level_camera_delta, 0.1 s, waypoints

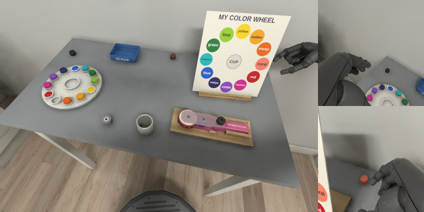R 436 360 429, -71 70 1, 1 0 100, 31, tips 15 15 124, 15 79 125, 6 43 74, -10 40 66, -21 39 60. L -398 157 280, 51 71 49, 69 0 -73, 96, tips 15 12 123, 21 -106 124, 4 -106 125, -13 -107 122, -28 -104 102. Base. Camera 456, 1 82 57, 100 -1 0

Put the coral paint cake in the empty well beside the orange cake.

R480520550501503499499t500500500i500500500m500501500r499500500l500500499 L499500499501501499500 B500500500
